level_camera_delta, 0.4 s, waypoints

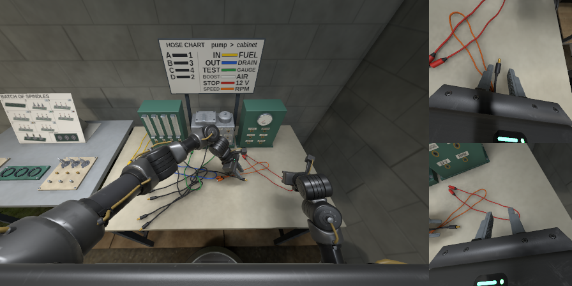R 341 577 324, 18 76 62, 98 -8 -18, 33. L 133 655 377, 55 82 -19, -31 -1 -95, 31. Base. Head 0 48. Camera 718, 0 74 67, 100 0 0

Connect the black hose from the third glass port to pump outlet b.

R499500500 L509546499500500500500 B500500500
